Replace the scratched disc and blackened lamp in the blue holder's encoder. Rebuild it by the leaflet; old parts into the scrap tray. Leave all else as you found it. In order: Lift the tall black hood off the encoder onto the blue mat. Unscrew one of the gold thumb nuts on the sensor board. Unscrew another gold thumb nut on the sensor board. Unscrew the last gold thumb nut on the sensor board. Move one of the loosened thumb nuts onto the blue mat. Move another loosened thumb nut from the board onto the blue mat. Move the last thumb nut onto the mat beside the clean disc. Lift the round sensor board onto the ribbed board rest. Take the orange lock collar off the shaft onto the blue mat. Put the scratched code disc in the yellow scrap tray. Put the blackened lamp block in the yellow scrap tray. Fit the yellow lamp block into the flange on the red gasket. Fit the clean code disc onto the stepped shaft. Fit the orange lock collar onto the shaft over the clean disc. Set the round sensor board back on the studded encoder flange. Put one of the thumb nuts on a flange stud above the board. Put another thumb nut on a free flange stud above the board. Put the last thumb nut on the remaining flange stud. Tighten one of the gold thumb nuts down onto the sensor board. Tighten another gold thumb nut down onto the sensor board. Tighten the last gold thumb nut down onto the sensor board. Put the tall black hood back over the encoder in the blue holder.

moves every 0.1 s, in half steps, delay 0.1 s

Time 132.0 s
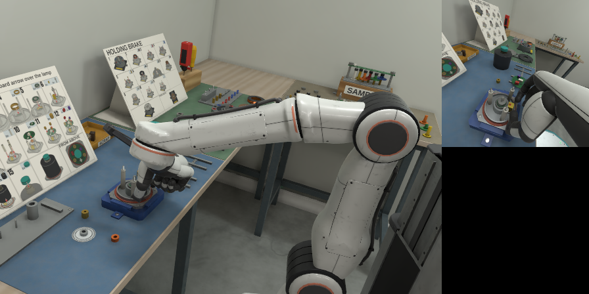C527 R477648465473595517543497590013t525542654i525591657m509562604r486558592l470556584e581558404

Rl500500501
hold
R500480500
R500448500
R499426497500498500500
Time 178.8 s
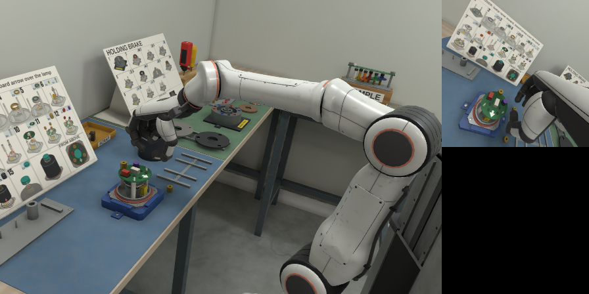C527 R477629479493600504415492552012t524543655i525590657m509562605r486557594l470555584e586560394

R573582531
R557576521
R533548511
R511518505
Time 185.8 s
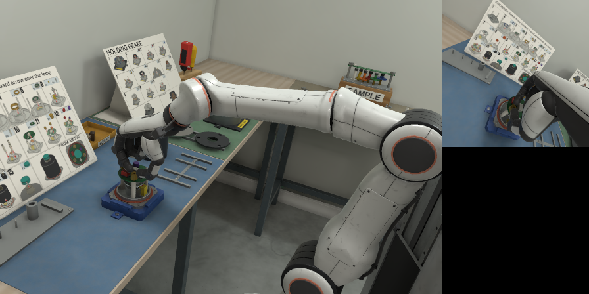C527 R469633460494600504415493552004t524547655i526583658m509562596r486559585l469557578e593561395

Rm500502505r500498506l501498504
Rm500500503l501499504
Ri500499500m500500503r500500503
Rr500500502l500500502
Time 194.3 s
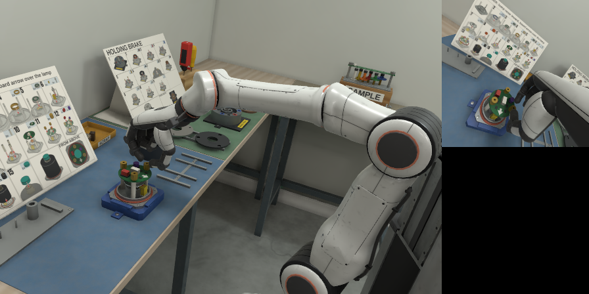C527 R474633474494600504415493552008t524546655i525588657m509563600r486558589l469557580e588560394

Rm500500503r500500503l500500502
Rm500500503r500499502l501500502
Rr500499502
Rm500499502l501499501
R500498500500502500500t500502500i500497499m500499502l501499501
R502484508500514500500t500504500i500494499
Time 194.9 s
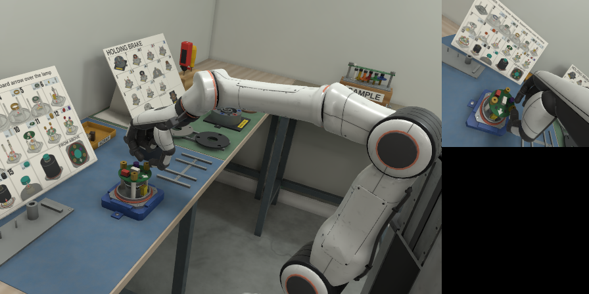C527 R474633474494600504415493552007t524547654i525588657m509562604r486557593l470556584e588560394

R502470520500528500500
R501476533500540500500t500499500i500495500
R500494542498550499500i500495500
R500506545500552500500
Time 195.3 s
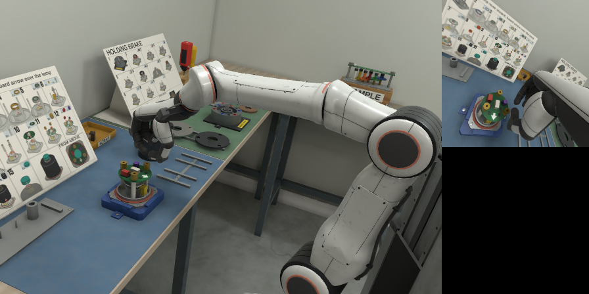C527 R474629478494600504427493567001t524550654i526582656m509561605r486557594l470556584e587560395

R500510542503550499500i500495500
R501510529503536499500i500495500
R499504513501516498500t500502500i500499500
R501500503t501506499i501498498m500500499r500500499l500500499
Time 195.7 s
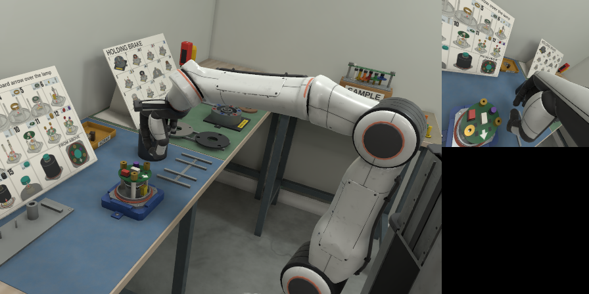C527 R474631487496600506454493589001t524547655i526577657m509561605r486557594l470556584e582559400

Rt500504500i500497500m500500501r500500501l500500501
Rt500505500l500500501
Rt500505501r500500501
Rt500505500
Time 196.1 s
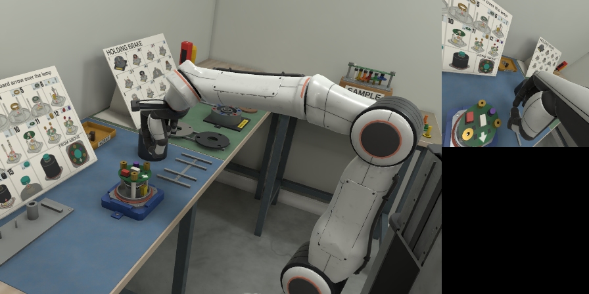C527 R474631487497600506455493589000t524552654i526574657m509561605r486557594l470556585e582558400

Rt500505500
Rt500501499i500498499m499501500r500500499l500500499
R501508498t501502499i501497498m500501497r500500497l501500497
R501522498m500500496r500500496l501500496
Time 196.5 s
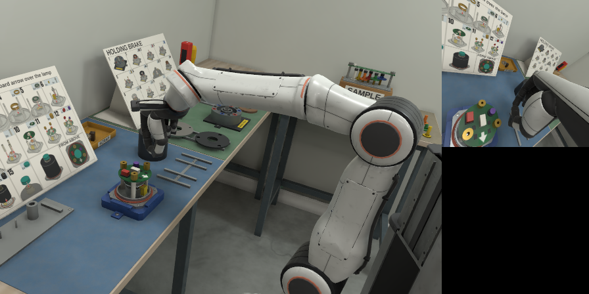C527 R474631487497600506455493589000t524556655i526575658m509561606r486557594l470556585e582558400

R501530498t500502499m500500495r500500496l501501496
R501532498m500500495r500500496l500501497
R493522493m500500496r500501497l500501497
R478510486r500501497
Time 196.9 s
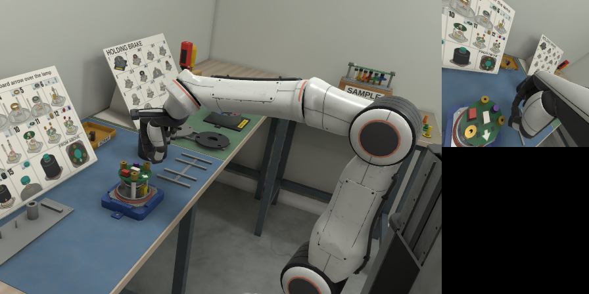C527 R474637487497600506455493589000t524556655i527574657m509562600r486557589l470556580e581558401

R488500474r500501498
R515498457m500500499
R533498443
R538498439i500498499
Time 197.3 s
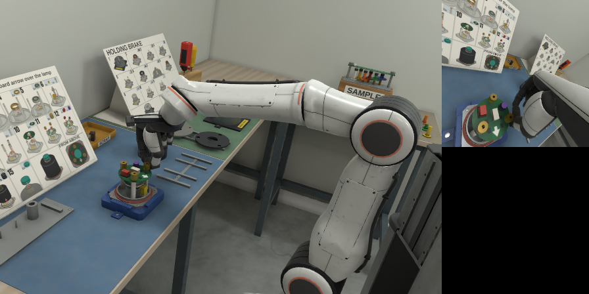C527 R473638482497600506455493589000t522557654i527574657m509562598r486558586l470557578e583559400

R534498437t502500500
R532498437t502502498i501495497
R529500452t501506497i502490494m500501499r499501499l500500499
R527500484t502508496i503488493m500501497r499501497l500501497
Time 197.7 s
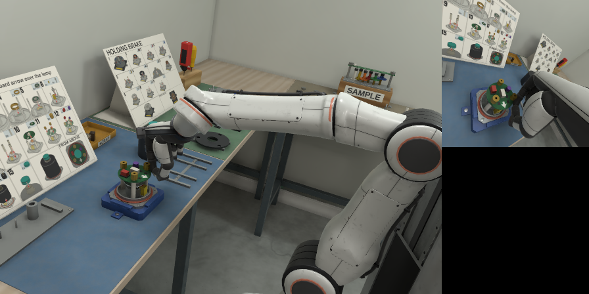C527 R481638469496600507455492589000t524557654i526576658m509562597r486558586l470557578e596561395

R506502525t502509496i502490494m500500496r500501496
R475500567m500500496r500501496l501501497
R451500590m500501496r500501497l500501497
R442500594m500501497r500501497
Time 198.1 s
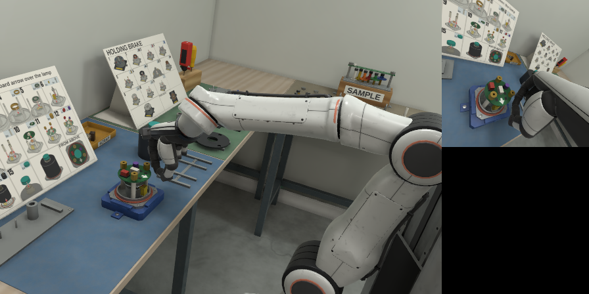C527 R482638473496600506455493589000t525558653i527573656m509562593r486559582l469558575e594561395

R450500561t501503499i501495498m500501496r500501496l500501497
R464500513t500499500i500500499m500501497r500501497l500501498
R491496473t500498500i500500499m500500501r500501501l501500501
R520496453m500499505r500500504l501499504
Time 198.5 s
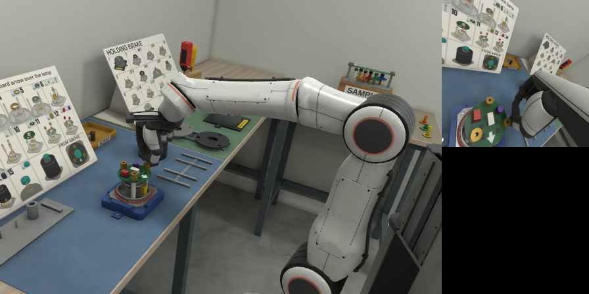C527 R471639486498600505455495589000t523558653i527574657m509564588r486560578l469560571e579558402

R532498440m500499506r500499505l501498505
R536498438m500499505r500499504
R534498434t503503499i501495497r500499503l501499502
R533498436t503507497i502490495m499500500r499500500l501500500
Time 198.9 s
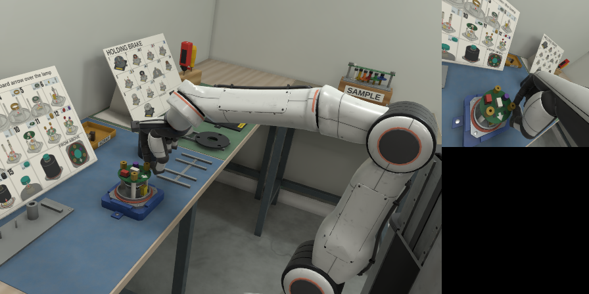C527 R477638476496600506455493589000t522557653i527575657m509563594r486559584l469558576e589560397

R531500451t502508497i503485492m500501497r499501497l500501498
R529500480m500501496l500501497
R505500522m500501496r500501497l500501497
R474500564r500501497
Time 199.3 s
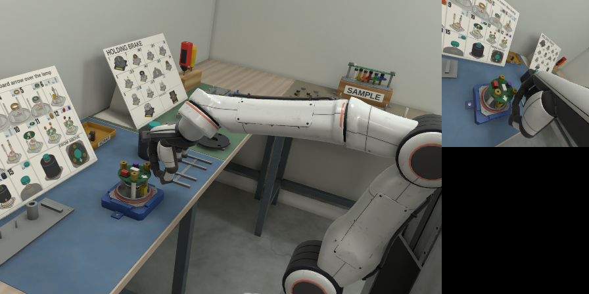C527 R484638467496600506456492589000t525559652i528574656m509563592r485560582l469558575e599562394

R451500590
R443502592t501507497i500490494m500500499
R449500560t500502499i499495497m500501496r500501497l500501497
R463498510t500498501i500499499m500501497l500501498
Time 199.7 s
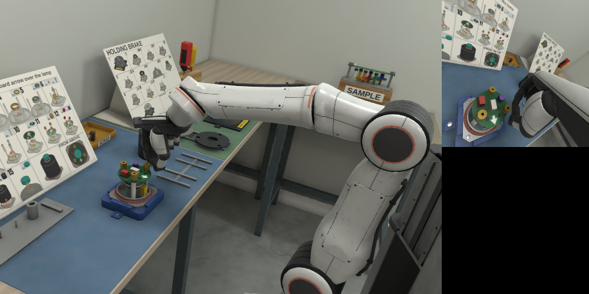C527 R476638484497600505455495589000t525559652i528574656m509564590r486560580l469559573e583559399

R490496470t500498501m500499502r500500501l501500501
R519498451t501498501i501499499m500498506r500499505l501498504
R533498438i500498499m500498507r500498506l501498505
R536498438m500499505r500499504l501498504
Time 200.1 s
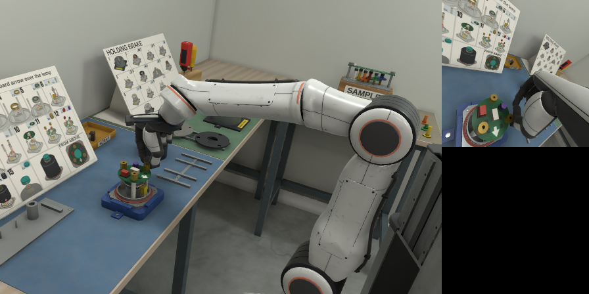C527 R473638482497600505454494589000t522558653i527575657m509563590r486560580l469559573e583559400

R533498436t503502499i501495497m500500503r500499503
R531498435t504506497i502490494m500501500r500501500l501500500
R532502449t502508496i503484491m500501497r500501497l500501498
R528498477t501506498m500500496r500501496l500501497
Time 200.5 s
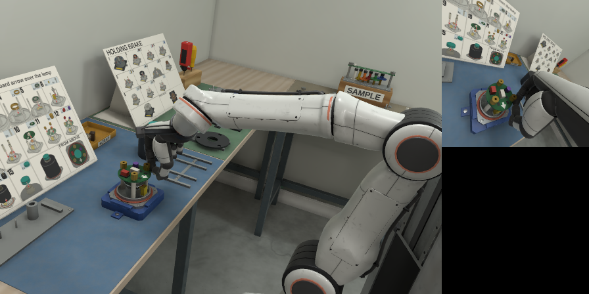C527 R481638470496600506456493589000t525559652i527576657m509563595r486559585l469557577e595561395

R508500521i501490495m500501496r499501496l500501497
R476500565i501490495l500501498
R451502590m500501498
R442500593t501508497i501490494r500501499
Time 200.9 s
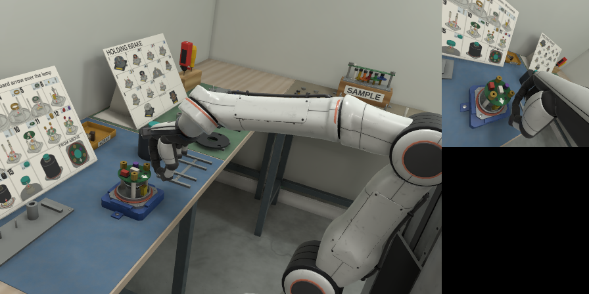C527 R482638473496600506455493589000t525559652i528574657m509564590r486560580l469559573e594561395

R449500560t500502499i500495497m500501496r500501497l500501497
R463498510t500498501i500499499m500501498r500502497l500501498
R481496486t500498501i500500499m500499502r500500501l501500501
R493496489t501498501m500498506r500498505l502498505
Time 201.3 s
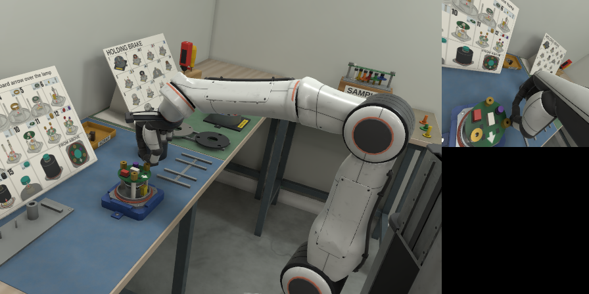C527 R471638486498600505455495589000t523558652i527574657m509565587r486561578l468560571e579558402

R496498491m500498507r500498506l501498505
R496498491502502501500m500499505l501498504
Rm500500503r500499503
Rm500500502
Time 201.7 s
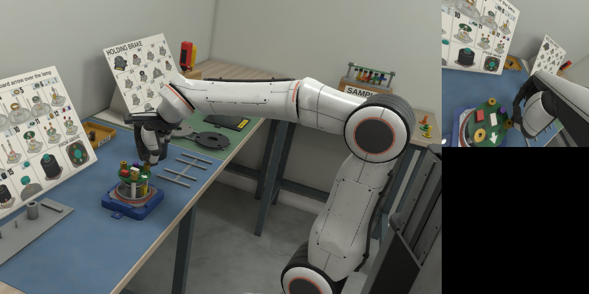C527 R471638485497600506454494589000t521558652i527576657m509562594r486560584l469558576e579558402

Rl501500501
hold
Rt504498501
R502498485i500498499
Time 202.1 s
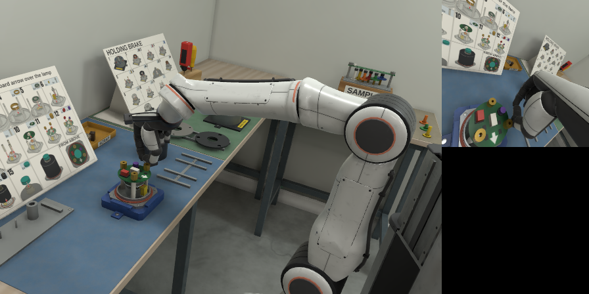C527 R471638485496600506454493589000t521558652i527576657m509562596r486559586l470557577e579558402

R518498467i500497499
R531498446
R536498435
R534498434t503500500i501496497m500500501r500500501
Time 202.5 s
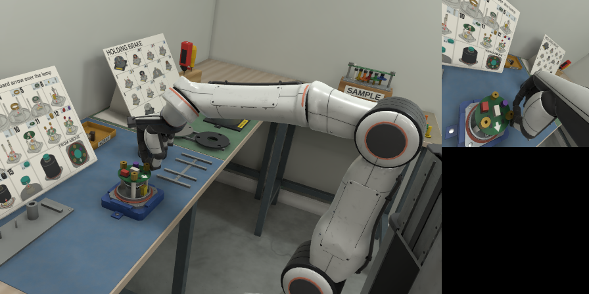C527 R474638480496600506454493589000t521558652i526575657m509562596r486559586l470557577e585559399

R532498433t504504498i502492495m500500499r500500499
R532502440t502508497i503485492m500501497r500501497l500501498
R531500465m500500496r500501496l501501497
R520500503m500500496r500501496l500501497
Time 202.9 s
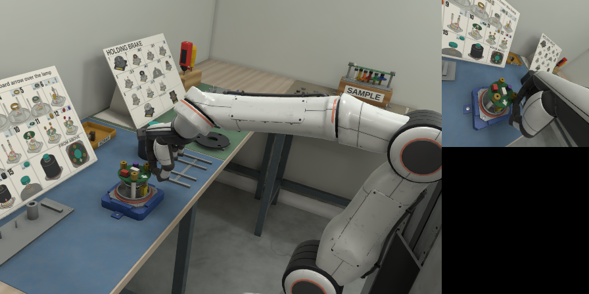C527 R482638468496600507456492589000t524560652i527576657m509563595r486559585l470557577e597561395

R490500550m500501497r499501497l500501497
R461500582t501507497i502489494m500501497r499501497l500501498
R446502591m500501498
R444500576t501504499i502493496m500501497r500501497l500501498
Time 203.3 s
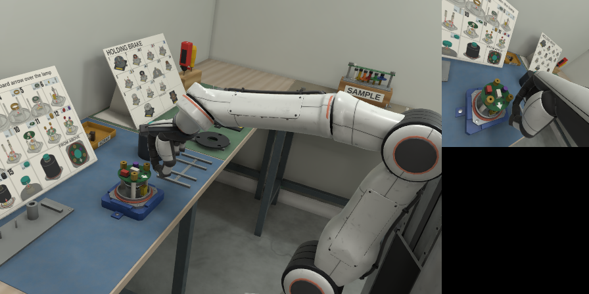C527 R480638477497600506455493589000t524559652i526574657m509564590r485560580l469559573e590560396

R458498530t501499500i501498498m500501496r500501497l500501497
R478498486t500497501i500499499m500500501r500501500l500500501
R507498458i500499499m500499505r500499504l501499504
R530498441m500498507r500498505l501498505
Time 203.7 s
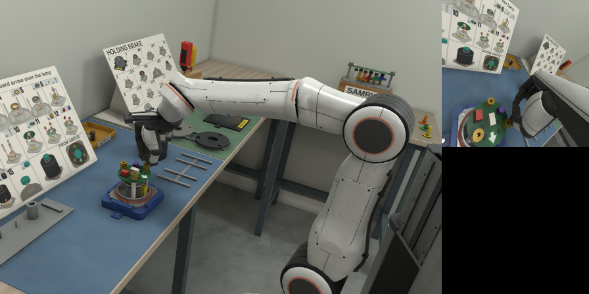C527 R471638485498600506455494589000t523560652i527576657m509564587r486561578l468560571e579558402

R537498433m500499506r500498504l501498504
R534498434t503500500i501496497m500499504r500499503l501499503
R532500433t504503498i502492495m500500501r500500501l501500501
R536502442t502507496i503484491m500501498r500501498l501501498
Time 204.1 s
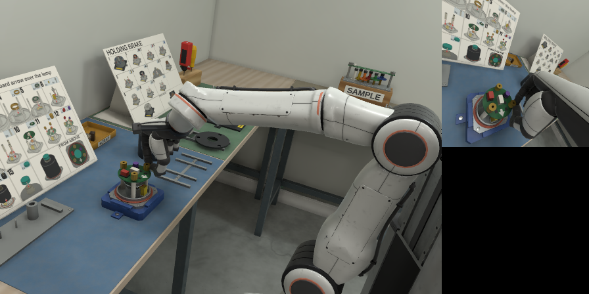C527 R478638474496600507455492589000t523557653i526580659m509562595r486559584l469557576e591560397

R536500468t501506497m500501496r500501497
R534498495i501489494m500500496r500501497l500501497
R521500504t501506498m500501497r500501497l500501498
Rt501507498i501490495m500501498l500501498
